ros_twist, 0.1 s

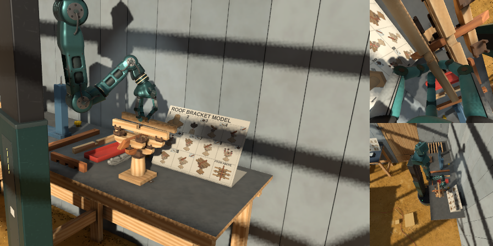R 369 -86 257, -4 -5 -100, -72 69 -1, 17, tips 0 -13 150, 22 12 153, -11 7 149. Base. Camera -513 -1314 696, 65 71 -29, 75 -66 7

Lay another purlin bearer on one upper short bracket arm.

twist: {linear: {x: 0.003, y: -0.004, z: -0.031}, angular: {x: -0.11, y: 0.07, z: -0.09}}
gripper: {position: 0.003}
thumb: {thumb_x: 0.000, thumb_y: 0.000, thumb_z: 0.000}
index: {index_x: 0.000, index_y: 0.000, index_z: 0.000}
middle: {middle_x: 0.000, middle_y: 0.000, middle_z: 0.000}
cmd_vel: {linear: {x: 0.000, y: 0.000}, angular: {z: 0.00}}
